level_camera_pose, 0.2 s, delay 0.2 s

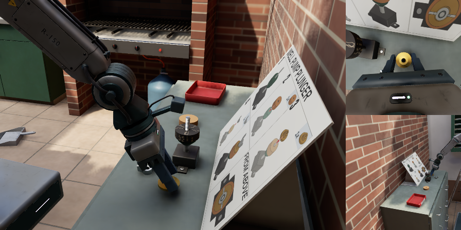R 4 395 520, 46 89 1, 2 0 -100, 44. Camera 432, 1 44 90, 100 -2 0
R501599380546589501502500400044

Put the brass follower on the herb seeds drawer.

R501603380546589501502500400034
